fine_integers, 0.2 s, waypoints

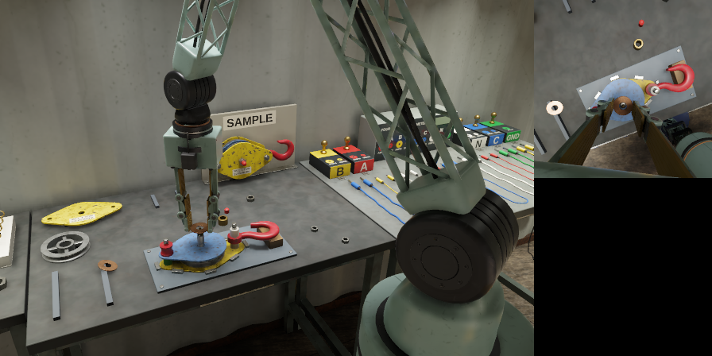R 281 -540 117, 0 0 -100, -87 50 0, 45. Camera 520 376 694, -38 -82 -44, -91 42 1
28130,-54018,11668,15740,-27155,2,4502

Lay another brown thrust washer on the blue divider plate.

28127,-54003,10331,15739,-27155,47,3402
